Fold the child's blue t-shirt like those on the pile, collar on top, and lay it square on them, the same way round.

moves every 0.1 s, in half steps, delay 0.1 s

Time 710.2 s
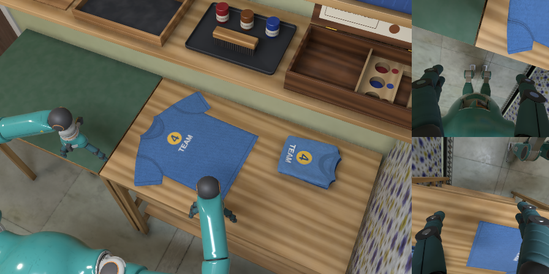C559 R485842378500600499402500519126t500425646i512574647m488574647e486809308 L373817427501600501598499481126t500575645i512426647m488426647e302783423

hold
R500494500 L500494500e504504505
R499482498e510510509 L499480498e508504510
R499466498e516514516 L499464498e510498511
R500452500502500499500e513500521 L501452497502500499500e513488508
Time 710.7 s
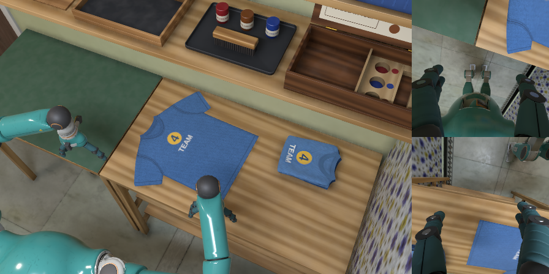C559 R485837377500600500402500519126t500425646i512574647m488574647e488810310 L373812427501600501598499481126t500575645i512426647m488426647e304783425

R500448500e508480516 L500450500e514480504
R500454500e503466508 L500456500e511476501
R501462502e501460502 L500460500e508476499
R500466500e500462500 L500464500e507476502
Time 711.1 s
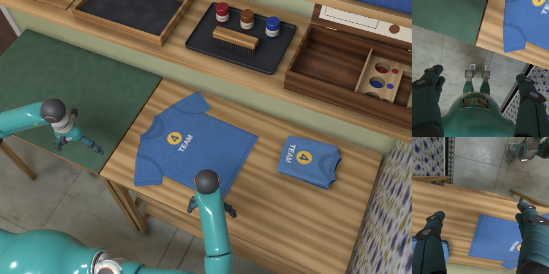C559 R485827378500600500402500520126t500425646i512574647m488574647e489804311 L373802427501600501598499481126t500575645i512426647m488426647e306778425

R500466500e500462500 L501468502e507478502
R501474502e499462498 L501476502498500501500e503480503
R501490502498500501500
L501502502
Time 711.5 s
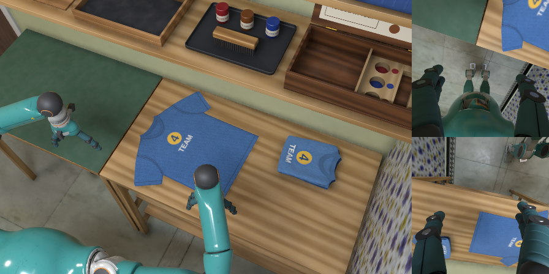C559 R485822378500600500402500520126t500425646i512574647m488574647e489797311 L373797427501600501598499481126t500575645i512426647m488426647e307774425

R500502500
hold
hold
hold
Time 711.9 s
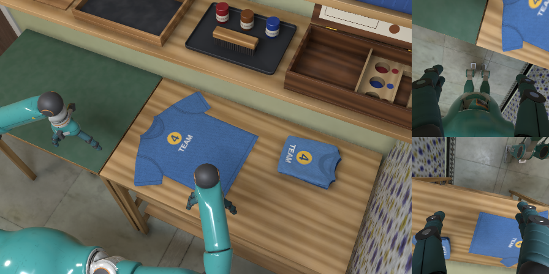C559 R485822378500600499402500520126t500425646i512574647m488574647e489797311 L373797427501600501598499481126t500575645i512426647m488426647e307774426

B502497496
B505491490
B508484482
B511478476
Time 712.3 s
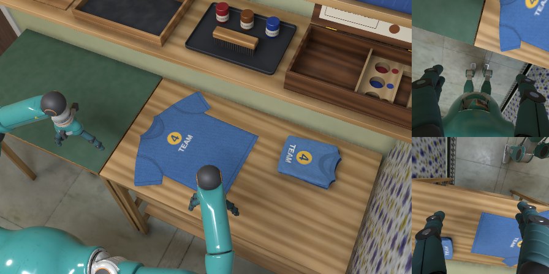C559 R490822375500600499403500523126t500425646i512574647m488574647e492797308 L380797428501600501598499478126t500575645i512426647m488426647e314774428

B513473471
B515469466
B516467463
B516466462
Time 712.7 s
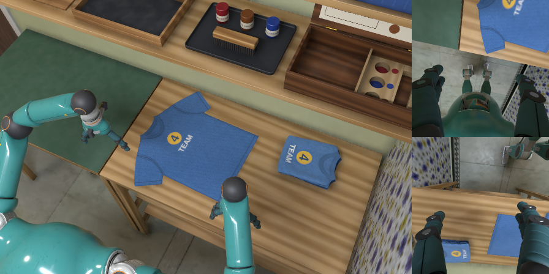C559 R507822366500600499405500531126t500425646i512574647m488574647e501797301 L402797428501600501595499470126t500575645i512426647m488426647e332774433

B516466463
B516467464
B514470466
B512474470
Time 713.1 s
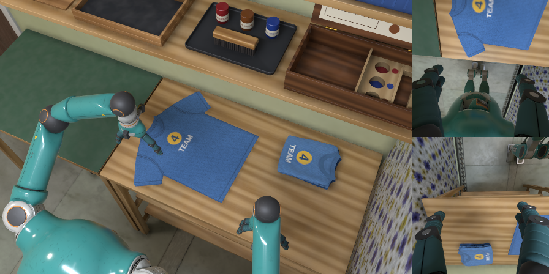C559 R530822349500600500410500543126t500425646i512574647m488574647e517797284 L433797424501600500591500458126t500575645i512426647m488426647e368774438

B510479476
B508485483
B505491490
hold
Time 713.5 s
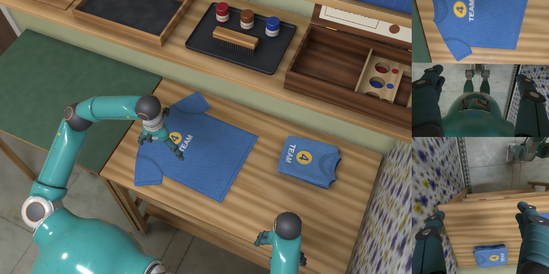C559 R539822341500600500412500548126t500425646i512574647m488574647e522797277 L446797421501600500588500453126t500575645i512426647m488426647e381774439

hold
L492510507500492500500t500498500i500502500m500502500e487496504 B500500500
L489520516500484500500t500490500i500510500m500510500e471490508
L488526521500480500500t500488500i500512500m500512500e465492510
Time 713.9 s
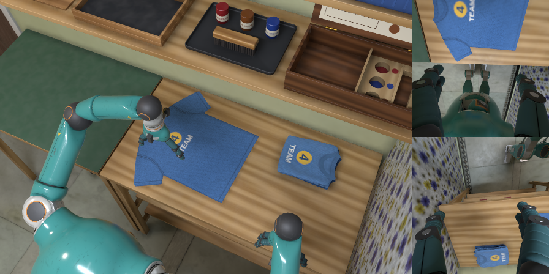C559 R539822341500600500412500548126t500425646i512574647m488574647e522797276 L445799423501600501591500458126t500572646i512429647m488429647e380773440

L482530523500478500500t500489500i500511500m500511500e463490508
L479532526500476500500t500492500i500511500m500511500e461490509
L480534528500474500500t500493500i500511500m500511500e461492509
L480538530500472500500t500494500i500511500m500511500e464502512
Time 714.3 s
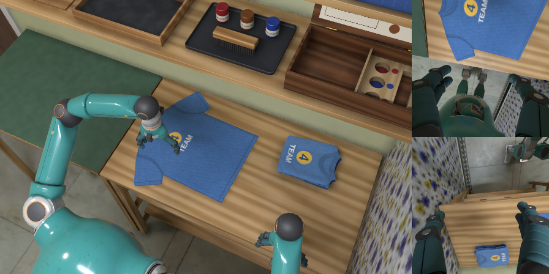C559 R539822341500600500412500548126t500425646i512574647m488574647e522797276 L442806427500600500596500473101t500560646i512442647m488442647e374772441

L477540531500470500500t500494500i500511500m500511500
L475542534500468500500t500494500i500511500m500511500
L474544536500466500500t500493500i500511500m500511500
L474546536500466500500t500492500i500510500m500510500
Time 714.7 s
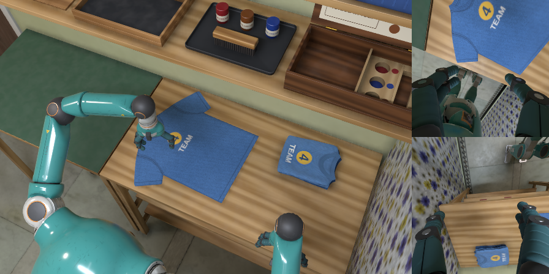C559 R539822341500600500412500548126t500425646i512574647m488574647e522797276 L436816436500600500600500500078t500552646i512457647m488457647e364775445

L474546536500466500500t500491500i500505500m500505500
L474546536500464500500t500491500i500503500m500503500
L474546536500464500500t500491500
L472548537500464500500t500499499i500505499m500505499
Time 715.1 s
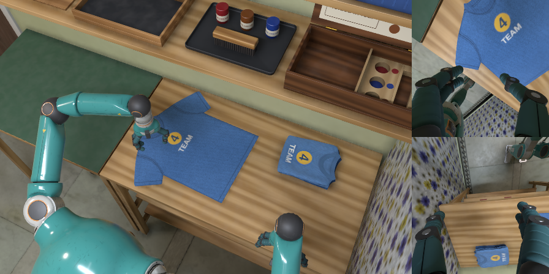C559 R539822341500600500412500548126t500425646i512574647m488574647e522797276 L430827444500600500596500527063t500542646i512462647m488462647e357779449

L472548537500464500500t500486498i500514498m500514498
L472548537501466502500t500496499i500503499m500503499
L474546536501466502500t500498500i500497500m500497500
L474546536500466500500
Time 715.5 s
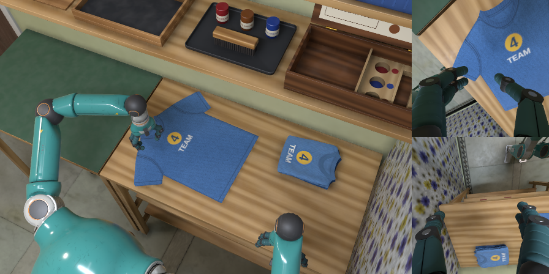C559 R539822341500600500412500548126t500425646i512574647m488574647e522797276 L424837452500600500586500552050t500535645i512468646m488468646e350784451

L474544536502466499500i500495501m500495501
L475542534502468499500
L477542531500470500500t500501500
L478538528500472500500
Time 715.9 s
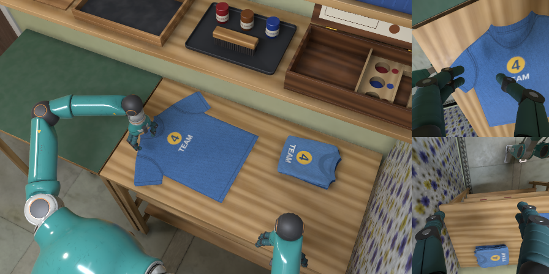C559 R539822341500600500412500548126t500425646i512574647m488574647e522797276 L419847460500600500570500571057t500537645i512463647m488463647e345788452

L480536528500472500500
L482534527500474500500
L483532525500476500500
L484526522500480500500
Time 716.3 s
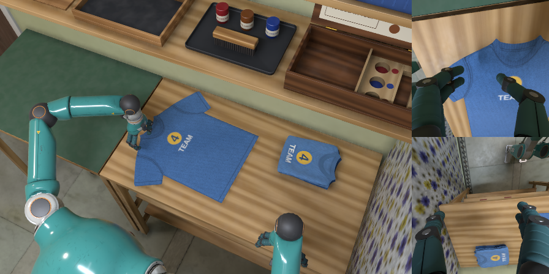C559 R539822341500600500412500548126t500425646i512574647m488574647e522797276 L415854465500600500556500583058t500538645i512463647m488463647e342791452

L487522517500484500500
L492512509500490500500
L499504503
hold
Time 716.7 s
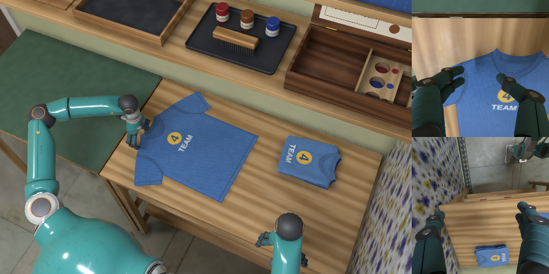C559 R539822341500600499412500548126t500425646i512574647m488574647e522797276 L413857468500600500547500588058t500538645i512463647m488463647e340793453

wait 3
R500502500
R501502502503500501500
R503504501
R503506501503498501500e503510501
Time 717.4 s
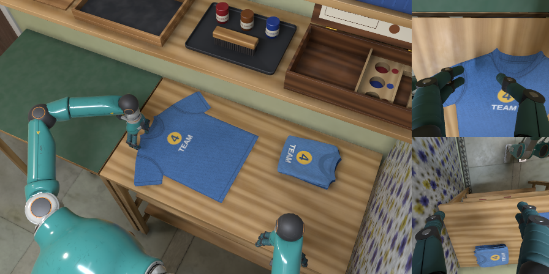C559 R539822341499600501412499548126t500425646i512574647m488574647e522797276 L413858468500600500548500588058t500538645i512463647m488463647e340793453

R503506501503498501500e505516503
R503508503503498503500e502510499
R503510503503498503500e502510499
R502510506503498503500e504518501
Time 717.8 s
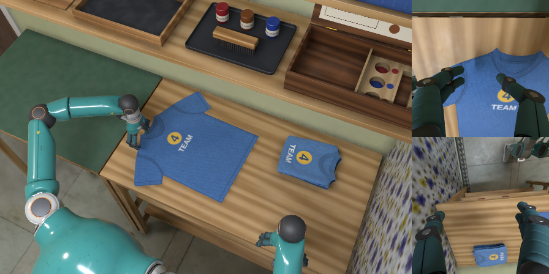C559 R540824341498600502411497546126t500425646i512574647m488574647e523799276 L413858468500600500548500588058t500538645i512463647m488463647e340793453

R503510508506498504500e505518503
R503514509506496504500e505520503
R504516511506496504500e505520503
R503516514508496504500e506520504
